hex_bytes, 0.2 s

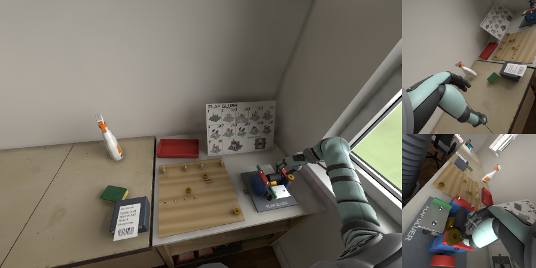R 398 558 391, 0 100 0, -97 0 25, 17, tips 14 31 101, 18 61 105, 3 60 105. L -468 281 61, 0 100 0, -14 0 -99, 64, tips 13 -1 104, 17 -78 106, 3 -77 105. Base. Head -22 36. Camera 1399, 3 66 75, 100 -4 0

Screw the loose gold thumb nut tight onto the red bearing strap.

88978C8078008008009C37D77CC8018008008008008008008177F77F48008008003508008008008008008008008008008047FE7FF800800
